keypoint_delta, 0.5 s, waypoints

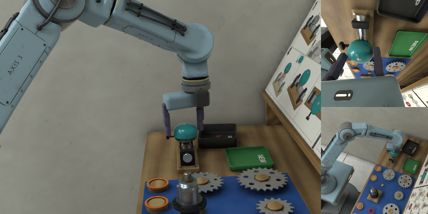R 62 356 986, -1 100 0, 97 1 26, 69. Camera 440, -2 29 96, 100 8 0

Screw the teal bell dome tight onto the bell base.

R472500523575500435426499566
